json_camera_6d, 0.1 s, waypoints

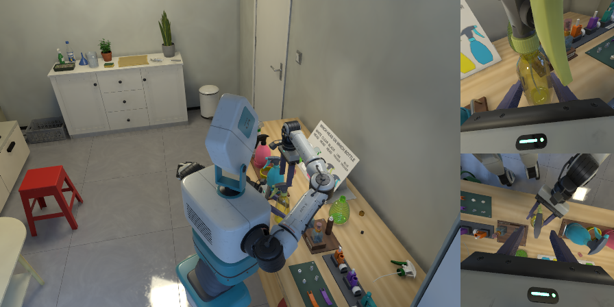R 253 109 1517, 0 82 57, -25 -55 79, 70. L 273 283 1634, 82 56 14, -25 56 -79, 69. Base. Camera 1239, -2 -82 -57
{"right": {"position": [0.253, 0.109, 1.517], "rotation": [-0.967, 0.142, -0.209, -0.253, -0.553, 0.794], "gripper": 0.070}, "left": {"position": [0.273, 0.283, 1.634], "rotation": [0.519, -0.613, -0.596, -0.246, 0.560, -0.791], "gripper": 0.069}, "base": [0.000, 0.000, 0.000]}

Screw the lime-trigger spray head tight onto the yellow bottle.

{"right": {"position": [0.255, 0.162, 1.557], "rotation": [-0.966, 0.150, -0.208, -0.257, -0.553, 0.793], "gripper": 0.070}, "left": {"position": [0.273, 0.284, 1.635], "rotation": [0.522, -0.611, -0.595, -0.246, 0.560, -0.791], "gripper": 0.064}, "base": [0.000, 0.000, 0.001]}
